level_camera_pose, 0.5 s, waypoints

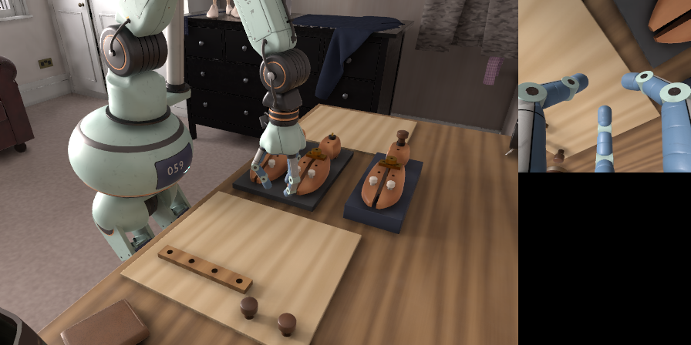R 48 436 715, 0 100 1, 100 0 -10, 43, tips 0 -29 146, 26 15 146, -25 15 146. Base. Camera 538, 0 49 87, 100 0 0
R512609429500600501600500490043t500500500i500500500m500500500 B500500500

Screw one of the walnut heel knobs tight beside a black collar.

R511612385500600500587500549043t500499499
